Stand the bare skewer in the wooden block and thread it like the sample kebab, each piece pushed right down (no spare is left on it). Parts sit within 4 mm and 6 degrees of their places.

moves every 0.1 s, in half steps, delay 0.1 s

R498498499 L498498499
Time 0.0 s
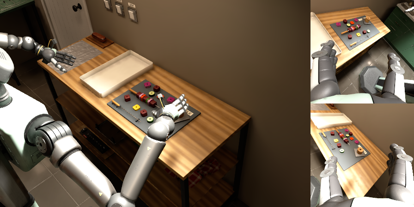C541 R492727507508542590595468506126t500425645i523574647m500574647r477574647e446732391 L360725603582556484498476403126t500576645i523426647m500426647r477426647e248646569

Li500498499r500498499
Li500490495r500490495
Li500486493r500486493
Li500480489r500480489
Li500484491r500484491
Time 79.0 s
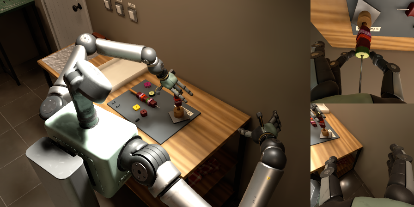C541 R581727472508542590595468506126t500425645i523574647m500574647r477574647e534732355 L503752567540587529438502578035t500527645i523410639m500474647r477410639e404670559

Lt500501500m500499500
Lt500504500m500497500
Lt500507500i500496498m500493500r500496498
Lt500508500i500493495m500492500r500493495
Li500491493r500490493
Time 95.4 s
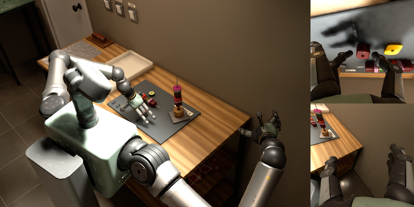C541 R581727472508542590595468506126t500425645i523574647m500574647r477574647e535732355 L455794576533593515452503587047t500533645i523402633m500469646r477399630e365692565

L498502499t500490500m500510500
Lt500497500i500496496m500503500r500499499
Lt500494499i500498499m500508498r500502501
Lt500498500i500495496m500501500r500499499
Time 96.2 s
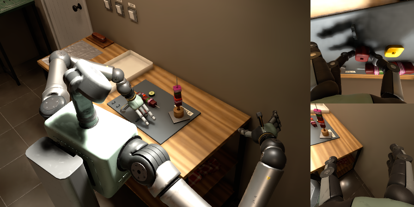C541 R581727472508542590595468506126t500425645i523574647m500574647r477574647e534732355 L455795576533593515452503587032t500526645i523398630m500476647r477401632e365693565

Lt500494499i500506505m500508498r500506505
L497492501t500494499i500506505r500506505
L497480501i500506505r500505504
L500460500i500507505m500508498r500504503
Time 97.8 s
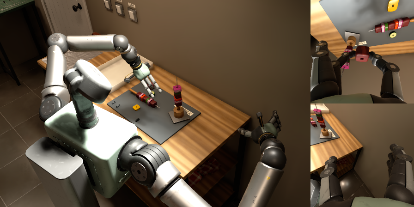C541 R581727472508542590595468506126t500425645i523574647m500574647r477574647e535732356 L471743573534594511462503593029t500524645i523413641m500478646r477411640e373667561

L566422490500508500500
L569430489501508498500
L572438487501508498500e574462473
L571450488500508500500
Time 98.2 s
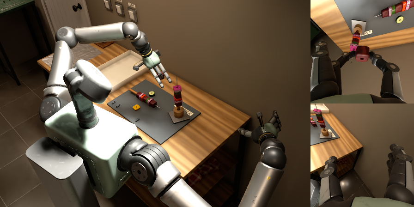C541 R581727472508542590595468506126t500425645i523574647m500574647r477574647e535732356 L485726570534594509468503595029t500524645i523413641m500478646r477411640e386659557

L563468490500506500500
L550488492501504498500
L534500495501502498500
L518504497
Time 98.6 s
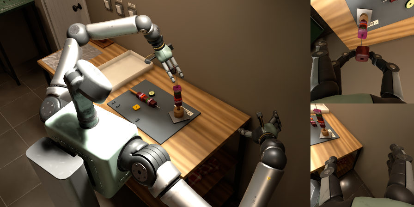C541 R581727472508542590595468506126t500425645i523574647m500574647r477574647e535732355 L500719568534594507473503596029t500524645i523413641m500478646r477411640e401654552

L508502498
L501500498
hold
hold
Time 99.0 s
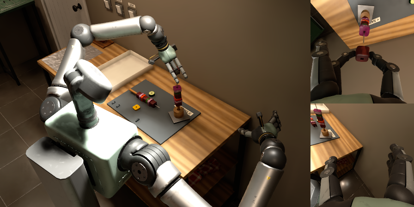C541 R581727472508542590595468506126t500425645i523574647m500574647r477574647e535732356 L503720567535594507473503596029t500524645i523413641m500478646r477411640e404655551

L496508500
L496518500
L496522500
L496520500
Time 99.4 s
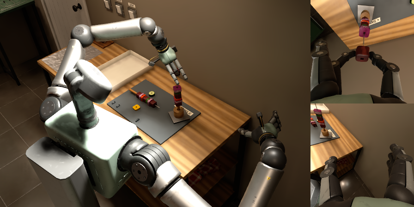C541 R581727472508542590595468506126t500425645i523574647m500574647r477574647e535732355 L503723567535594507473503596029t500524645i523413641m500478646r477411640e404656552

L496518500
L496520500
L497526498
L498532499
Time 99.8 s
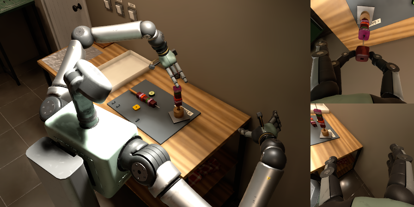C541 R581727472508542590595468506126t500425645i523574647m500574647r477574647e535732355 L503727567535593507473503596029t500524645i523413641m500478646r477411640e404658553

L497538501
L494546501
L494548501
L496544500e506518506
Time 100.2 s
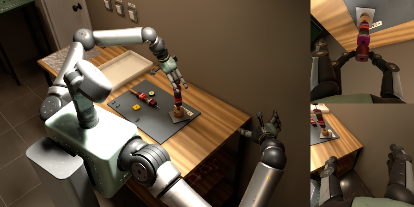C541 R581727472508542590595468506126t500425645i523574647m500574647r477574647e535732355 L503737568535594507473503596029t500524645i523413641m500478646r477411640e404663556

L496530500
L497518498
L496508500
L497504501
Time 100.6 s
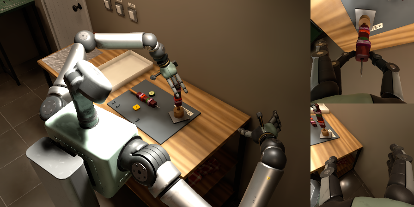C541 R581727472508542590595468506126t500425645i523574647m500574647r477574647e535732355 L503743568535593507473503596029t500524645i523413641m500478646r477411640e404666557

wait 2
L497498498t500495499m500506499
Lt500498500m500502500
Lt500501500m500499500
L497498501
Lt500501500
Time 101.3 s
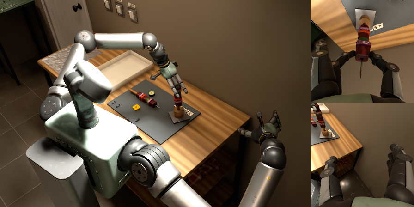C541 R581727472508542590595468506126t500425645i523574647m500574647r477574647e535732356 L503743568535593507473503596031t500525645i523413641m500476647r477411640e404666557

Lt500501500m500499500
Lt500503500m500497500
Lt500508500i500495497m500493500r500496497
Lt500511500i500492494m500490500r500494496
Lt500512500m500488500
L494498498t500512500i500492494m500488500r500491492
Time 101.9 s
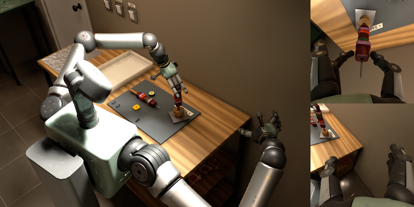C541 R581727472508542590595468506126t500425645i523574647m500574647r477574647e535732356 L503743568535593507473503596043t500531645i523410639m500470647r477409639e404666557

L479498496t500510500i500491493m500490500r500491493
L464496494i500493494
L444494495i500496496r500495496
L427492499i500498498
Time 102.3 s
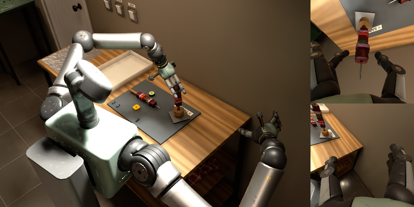C541 R581727472508542590595468506126t500425645i523574647m500574647r477574647e535732356 L500743567535593507473503596066t500542645i523400631m500458647r477399631e400666558

L412490508500502500500
L400490515i500498498
L396492522499500502500i500496496e408500503
L399490529e414500498
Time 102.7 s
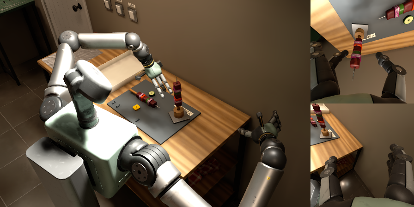C541 R581727472508542591595468506126t500425645i523574647m500574647r477574647e535732356 L482742569535593508474502596069t500544645i523401632m500457647r477397629e382666561

L403490531i500496496e416508494
L406490533e418512491
L419490531
L440492524
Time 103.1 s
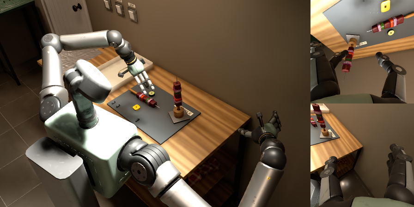C541 R581727472508542590595468506126t500425645i523574647m500574647r477574647e534732355 L461740576535594507473502596069t500544645i523402633m500457647r477397629e362668559

L459494517
L474496512i500496496
L487498506
L494498501
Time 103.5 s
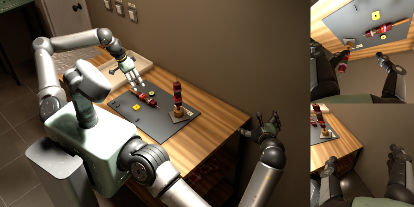C541 R581727472508542590595468506126t500425645i523574647m500574647r477574647e535732355 L451738580535594507473502596069t500544645i523402633m500457647r477397629e354670558

Li500493494
hold
Li500496496
hold
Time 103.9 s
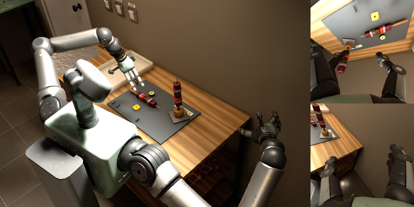C541 R581727472508542590595468506126t500425645i523574647m500574647r477574647e535732356 L451738581534594507473502596069t500544645i523399630m500457647r477397629e354670558

hold
L498498499i500497497
Li500496496
Li500496496
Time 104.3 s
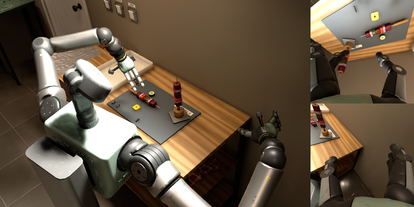C541 R581727472508542590595468506126t500425645i523574647m500574647r477574647e535732356 L451738581534594507473502596069t500544645i523401633m500457647r477397629e354670558

Li500496496
Li500496496
Li500496496
hold
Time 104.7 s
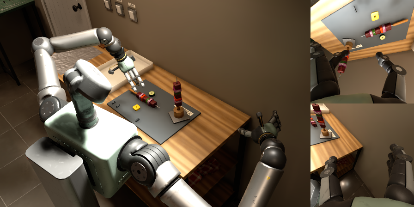C541 R581727472508542590595468506126t500425645i523574647m500574647r477574647e535732356 L451738581534594507473502596069t500544645i523401633m500457647r477397629e354670558

hold
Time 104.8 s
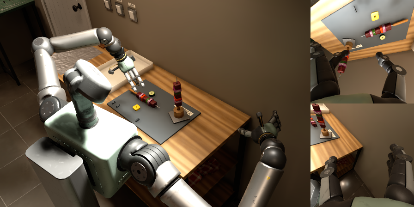C541 R581727472508542590595468506126t500425645i523574647m500574647r477574647e535732356 L451738581534594507473502596069t500544645i523401633m500457647r477397629e354670558

hold
Li500496496
hold
hold
hold
Li500496496
hold
hold
hold
Li500496496
hold
Li500494494
hold
hold
Li500496496
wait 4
Li500496496
hold
hold
hold
Li500496496
done
